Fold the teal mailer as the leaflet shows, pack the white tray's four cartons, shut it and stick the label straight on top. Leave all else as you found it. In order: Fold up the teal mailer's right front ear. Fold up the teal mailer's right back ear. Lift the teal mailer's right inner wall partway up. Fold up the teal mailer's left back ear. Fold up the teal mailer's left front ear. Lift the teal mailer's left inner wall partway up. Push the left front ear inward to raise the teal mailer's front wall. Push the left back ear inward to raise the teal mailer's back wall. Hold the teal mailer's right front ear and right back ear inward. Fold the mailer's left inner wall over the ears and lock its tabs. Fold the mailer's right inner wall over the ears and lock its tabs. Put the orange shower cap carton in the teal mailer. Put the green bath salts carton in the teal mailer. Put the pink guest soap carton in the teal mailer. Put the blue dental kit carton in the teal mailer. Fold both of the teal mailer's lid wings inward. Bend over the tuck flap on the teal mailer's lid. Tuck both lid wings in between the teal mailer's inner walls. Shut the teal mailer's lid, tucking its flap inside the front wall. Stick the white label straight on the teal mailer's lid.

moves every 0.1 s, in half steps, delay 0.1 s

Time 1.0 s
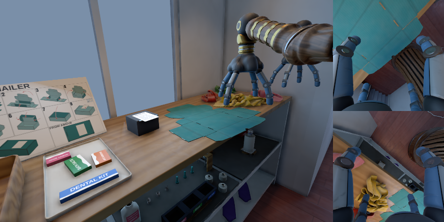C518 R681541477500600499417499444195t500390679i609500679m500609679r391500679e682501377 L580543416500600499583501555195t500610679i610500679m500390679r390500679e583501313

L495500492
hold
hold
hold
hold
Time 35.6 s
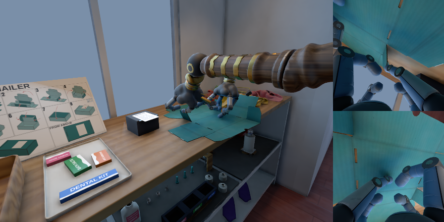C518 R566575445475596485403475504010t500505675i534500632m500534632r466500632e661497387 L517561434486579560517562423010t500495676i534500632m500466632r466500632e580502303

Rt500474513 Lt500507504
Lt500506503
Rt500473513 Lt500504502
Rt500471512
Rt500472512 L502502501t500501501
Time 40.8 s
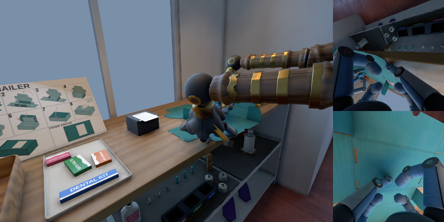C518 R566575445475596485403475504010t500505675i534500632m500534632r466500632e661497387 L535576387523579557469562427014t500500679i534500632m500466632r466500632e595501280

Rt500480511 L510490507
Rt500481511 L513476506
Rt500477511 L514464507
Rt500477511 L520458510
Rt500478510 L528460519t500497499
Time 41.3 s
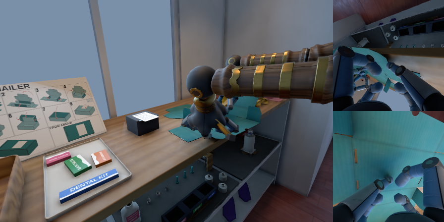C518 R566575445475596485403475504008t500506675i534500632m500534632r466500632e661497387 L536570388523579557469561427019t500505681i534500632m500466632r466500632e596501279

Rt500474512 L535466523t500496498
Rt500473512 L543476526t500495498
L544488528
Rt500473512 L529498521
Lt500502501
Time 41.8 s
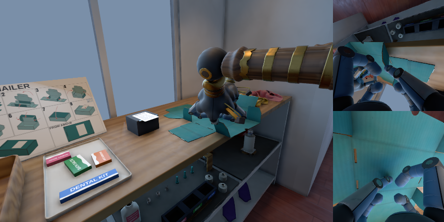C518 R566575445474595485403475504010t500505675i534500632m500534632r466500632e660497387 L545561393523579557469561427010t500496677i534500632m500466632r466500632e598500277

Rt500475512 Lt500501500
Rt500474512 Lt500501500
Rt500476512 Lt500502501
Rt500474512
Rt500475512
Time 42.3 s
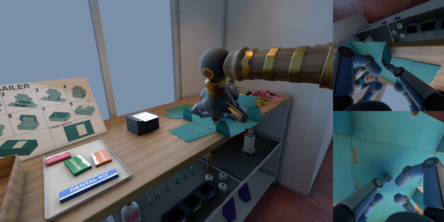C518 R566575445474595485403475504010t500505675i534500632m500534632r466500632e661497387 L546561394524579557469562427014t500499678i534500632m500466632r466500632e598500277

Rt500473512 L500504500t500501500
hold
Rt500472512
Rt500475512 L502502501
Rt500474512 Lt500499500
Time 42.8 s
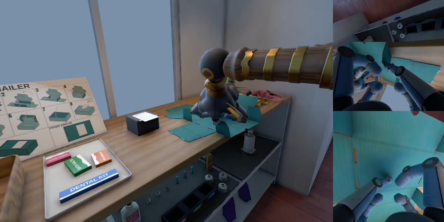C518 R566575445474595485403475504011t500504675i534500632m500534632r466500632e661497387 L546561394524579557469562428015t500501679i534500632m500466632r466500632e598500277

Rt500475512 L518504512497500501500
Rt500474512 L549510532491500503500
Rt500475512 L564522544487502506500
Rt500474512 L563540543491502503500
Rt500473512 L550552530496500502500
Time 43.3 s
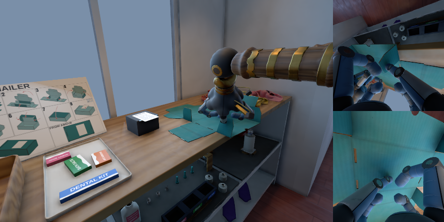C518 R566575445474595485403475504010t500505676i534500632m500534632r466500632e660497387 L556565401522583551467556424014t500500679i534500632m500466632r466500632e598501278

Rt500472512 L531552518
Rt500471512 L518538509
hold
Rt500475512 L498488496
L488452492
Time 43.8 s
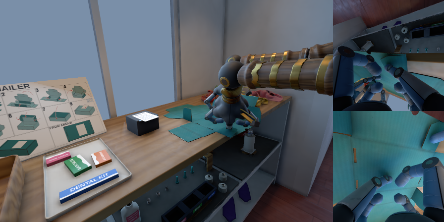C518 R565575445474595485403475504011t500503675i534500632m500534632r466500632e660497387 L562573404522584550467555423012t500498678i534500632m500466632r466500632e597501279

Rt500476512 L470428488t500502501
L452426483
L430442483
Rt500474512 L413464484
L402490486501500498500
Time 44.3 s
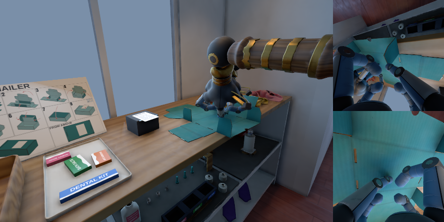C518 R566575445474595485403475504010t500505676i534500632m500534632r466500632e660497387 L549556400521584551467555423015t500501679i534500632m500466632r466500632e596501279

L401512488504500498500
L401524490504500498500t500499500
L403528492504500498500
L401530490504500498500
L400530492506500499500
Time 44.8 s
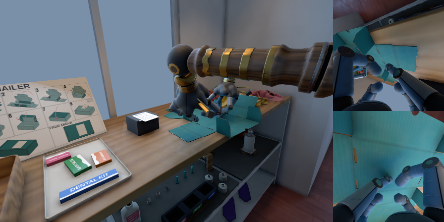C518 R566575445474595485403475504010t500504676i534500632m500534632r466500632e661497387 L522560397524581554468559426014t500500679i534500632m500466632r466500632e586503291

L406534494
L413544491503498499500
L436554492
L471560498
Rt500474512 L502550504
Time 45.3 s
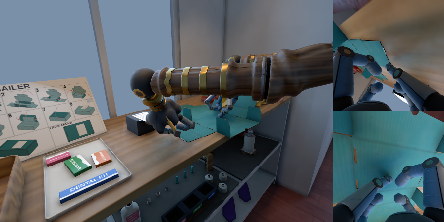C518 R566575445475596485403475504010t500504676i534500632m500534632r466500632e661497387 L499572395526578557469562428014t500500679i534500632m500466632r466500632e572502304

L521524509
L521506511t500498498
L513504506t500498498
Rt500473512 Lt500501500
Lt500504502
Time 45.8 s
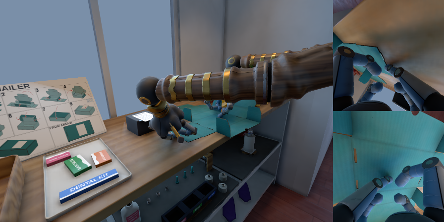C518 R566575445474595485403475504010t500504676i534500632m500534632r466500632e661497387 L502576397524579557469562428011t500497677i534500632m500466632r466500632e572502304

Rt500474512 Lt500505502
Rt500476512 L504502501t500505502
Rt500477512 L511502498
Rt500474512 L514504497t500502501
Rt500472512 Lt500502501
hold
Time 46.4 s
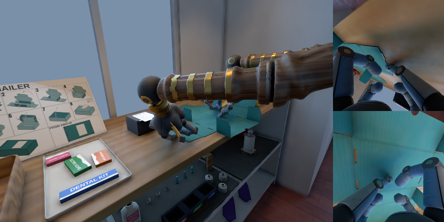C518 R566575445475596485403475504010t500505676i534500632m500534632r466500632e661497387 L503576397524579557469562428014t500500678i534500632m500466632r466500632e573502303

Rt500471512
Rt500472512 Lt500501502
L510496499
R506524494t500474512 L510482499t500503502
Rt500475512 L512468503
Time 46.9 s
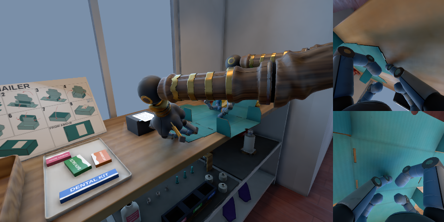C518 R565575445475596485403475504012t500503676i534500632m500534632r466500632e660497387 L503575397524579557469562428015t500501680i534500632m500466632r466500632e574502303

Rt500476512 L517460506
Rt500477512 L527460513
R506524494t500478511 L535462520t500497499
Rt500477511 L541470525t500496498
Rt500476511 L546484528
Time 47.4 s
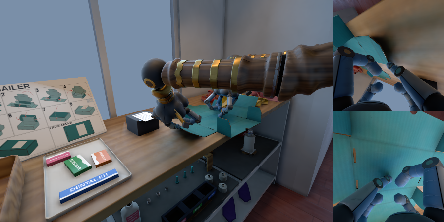C518 R566575445475596485403475504011t500504677i534500632m500534632r466500632e661497387 L507564399523579557469561427019t500504681i534500632m500466632r466500632e576502301

Rt500475511 L542496527t500498498
Rt500474511 L526504519t500503501
L497506493t500505503
Rt500473512 L461502460t500503502
Rt500475512 L449512436
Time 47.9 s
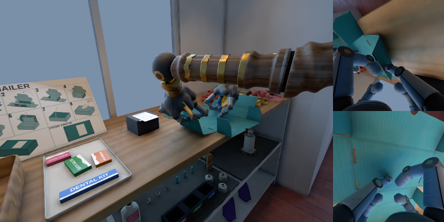C518 R566575445475595485403475504011t500504676i534500632m500534632r466500632e661497387 L513561402524579556469561427014t500500678i534500632m500466632r466500632e578503299

L465536425
Rt500473512 L489556436
L513568458t500499499
Rt500472512 L518556480
L510526492
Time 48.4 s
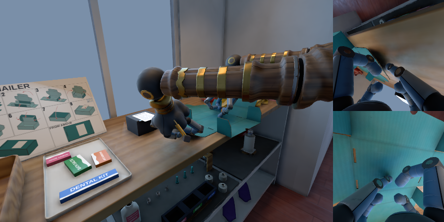C518 R566575445474595485403475504011t500504677i534500632m500534632r466500632e661497387 L507572386525578557469562428015t500501679i534500632m500466632r466500632e579503297

Rt500471512 L503506499
hold
Rt500470512
L518500509499498502500
L546500525499496502500
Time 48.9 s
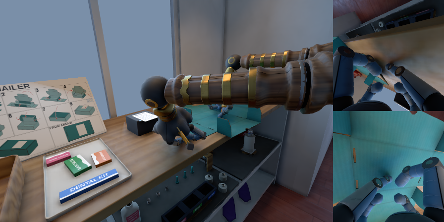C518 R565575445474595485403475504012t500503677i534500632m500534632r466500632e661497387 L508575385524579557469562428015t500500678i534500632m500466632r466500632e580503296

Rt500474512 L564490534496492502500
L563470539493486503500
Rt500476511 L557454537493486503500
Rt500473512 L550446533494490501500t500499500
L545446530497494501500
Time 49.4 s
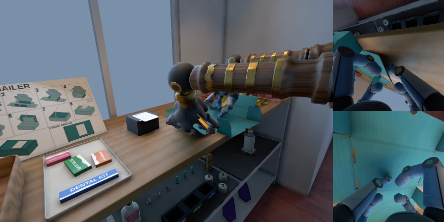C518 R565575445474595485403475504011t500503677i534500632m500534632r466500632e660497387 L522569394517582555475557422015t500501679i534500632m500466632r466500632e589503288

L542452527
L544462528t500496498
L545474530t500495498m498501499
L530468524t500496498
L498444513m498502499
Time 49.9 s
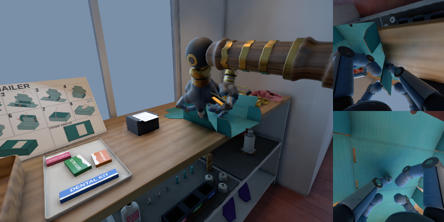C518 R565575445474596485403475504012t500503677i534500632m500534632r466500632e660497387 L533555401514583554477556420017t500501680i534500632m501465633r466500632e591502286

L476422511t500497498
L468412508499500497500t500498499m500501499
L488428507497496491500t500499499m501500500
L527462503490488482500
Rt500474511 L554488502488484475500t500501500
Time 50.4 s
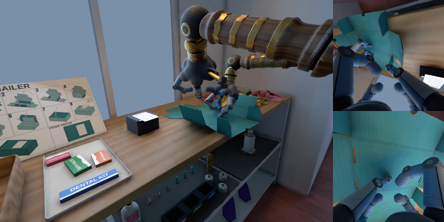C518 R565575445474595485403475504012t500503677i534500632m500534632r466500632e661497387 L530535404516583553479556420012t500498678i534500632m499466632r466500632e586503292

L562500500487484472500t500502501
L563506498485484471500
Rt500477511 L563508498484482473500
Rt500478511 L562508500486482474500
Rt500479511 L562508500487484472500
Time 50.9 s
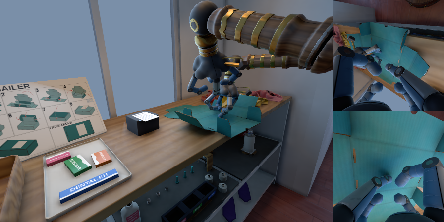C518 R566575445475596485403475504012t500503676i534500632m500534632r466500632e661497387 L547534403528584546507546411014t500500678i534500632m500466632r466500632e587503291

Rt500480510 L557518494487484472500
Rt500478511 L548536488486482474500
Rt500476511 L540548486486482474500
L537554484487482472500
Rt500475511 L537556484487482472500
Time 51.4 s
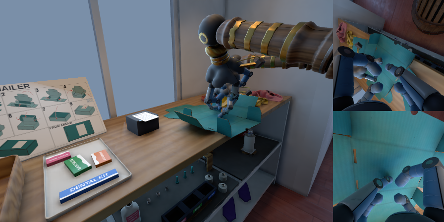C518 R566575445475596485403475504010t500505676i534500632m500534632r466500632e661497387 L562541401542581541533528410014t500500678i534500632m500466632r466500632e590502288

L538556482486484474500
Rt500477511 L538558482486482474500
Rt500479511 L537560484488482475500
Rt500480510 L529562485490486479500
Rt500478511 L514564493495492490500
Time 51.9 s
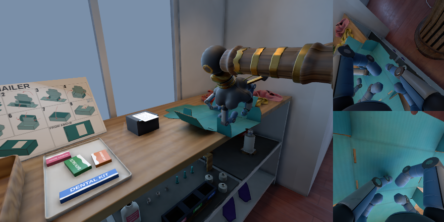C518 R566575445475596485403475504011t500504676i534500632m500534632r466500632e661497387 L573557396555574539553505415014t500500678i534500632m500466632r466500632e594502284

Rt500476511 L504550498
L501524498500500500500
hold
hold
L490494512
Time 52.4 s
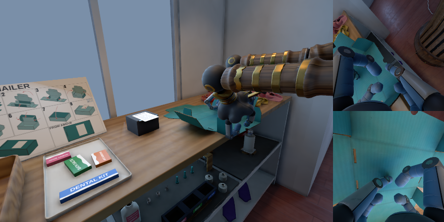C518 R566575445475596485403475504010t500504676i534500632m500534632r466500632e661497387 L575567395558572539556500417014t500500678i534500632m500466632r466500632e594502284

R503524495 L480486523502500501500
L481476526505500503500
L485466523507500504500
L484464525507500504500
L480468530507502504500
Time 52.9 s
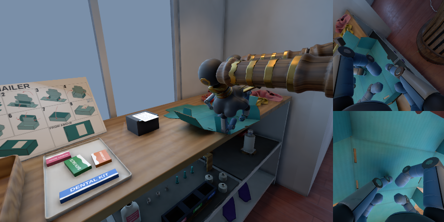C518 R566575445474596485403475504010t500504676i534500632m500534632r466500632e660497387 L571561400556572541556503417014t500500678i534500632m500466632r466502632e592502287

R507524493 L478472533507502504500r500497500
Rt500476511 L474476536507502504500r500496501
L473484537508502505500
Rt500477511 L474490540508502505500r499495501
Rt500478512 L474498543507502504500
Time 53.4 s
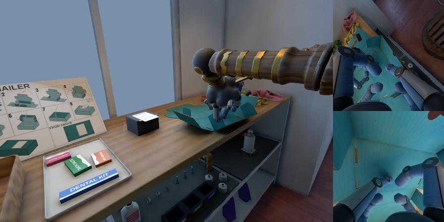C518 R565575445474595485403475504010t500505675i534500632m500534632r466500632e660497387 L565554409553572545556510418014t500500678i534500632m500466632r467502631e588503292

Rt500479512 L473504542508504503500r498496502
L474510540508504503500r497497503
Rt500476511 L474510536508502503500
Rt500477511 L475478527r497499503
Rt500472513 L473446523r497500502
